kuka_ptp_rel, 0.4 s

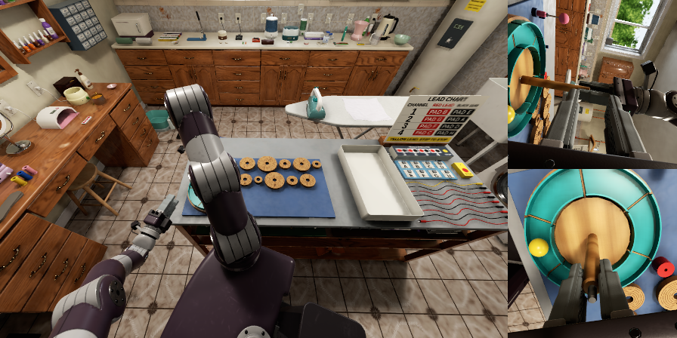R joints 44 35 12 101 0 31 116, 349 -468 182, 0 0 -100, 35 -94 0, 19. L joints -37 49 66 36 -54 -71 -66, 405 -283 192, 6 -100 0, 1 0 100, 31. Torso joints 804. Base. Head -69 52. Camera -32 -72 853, 22 -57 -79, -93 -36 0

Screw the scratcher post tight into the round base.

R: PTP_REL {A1 0.04, A2 -0.29, A3 0.60, A4 -0.34, A5 0.12, A6 0.03, A7 38.88}
R: GRIP(12.6)
